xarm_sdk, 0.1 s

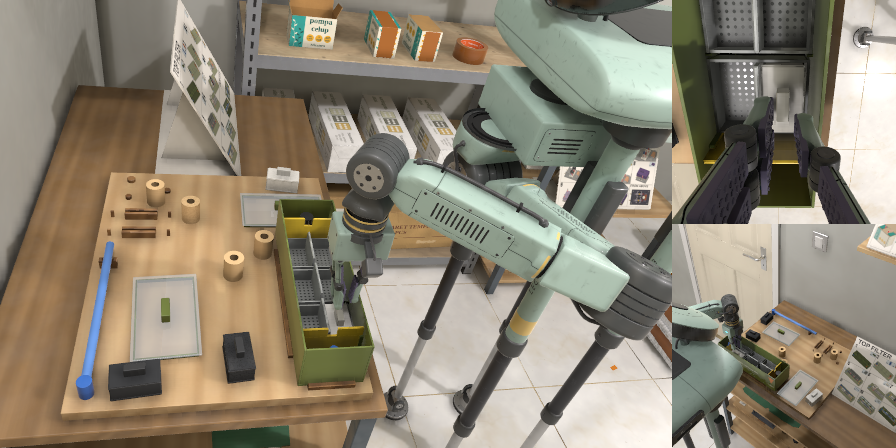R 496 173 135, 0 0 -100, -100 0 0, 15. Base. Camera 730 754 779, -24 -74 -63, -97 18 16
arm.set_servo_cartesian([496.4, 172.9, 135.4, -180.0, -0.1, -90.1])
arm.set_gripper_position(108)
base.move(0.0, 0.0, 0.0)

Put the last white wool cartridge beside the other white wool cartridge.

arm.set_servo_cartesian([498.0, 150.9, 177.4, -180.0, -0.1, -86.1])
base.move(-0.2, 0.2, 0.0)
